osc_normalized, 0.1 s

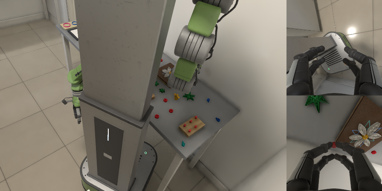R 419 -199 870, 30 -1 -95, -2 100 -1, 4, tips 18 -10 146, 18 10 145, -18 6 144, -18 -6 144. L -29 273 600, -33 -26 -91, 54 74 -41, 50, tips 18 33 147, 18 -33 147, -18 -33 147, -18 33 147. Base. Camera -598 -244 1630, 66 20 -73, 42 -90 13

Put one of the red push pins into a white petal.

[0.021, 0.118, -0.009, 0.003, -0.013, -0.080, 1.00, 0.000, 0.000, 0.000, 0.000, 0.000, 0.000, 0.000, 0.000, 0.000, 0.000, 0.000, 0.000, 0.000, 0.000, 0.000, 0.000, 0.000, 0.000, 0.20, 0.000, 0.000, 0.000, 0.000, 0.000, 0.000, 0.000, 0.000, 0.000, 0.000, 0.000, 0.000, 0.000, 0.000, 0.000]
